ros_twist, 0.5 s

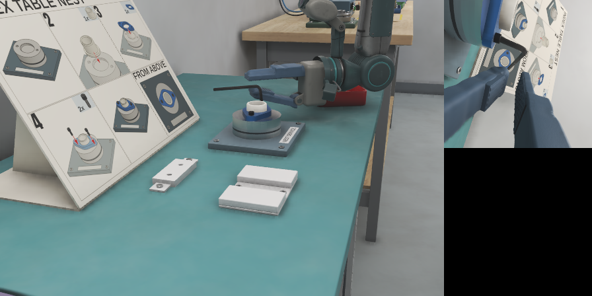R 617 127 93, 53 85 0, -1 1 100, 14. Camera 19 829 297, 65 -67 -35, -72 -69 -2

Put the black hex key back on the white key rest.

twist: {linear: {x: 0.009, y: 0.036, z: 0.000}, angular: {x: 0.07, y: 0.03, z: 0.03}}
gripper: {position: 0.014}
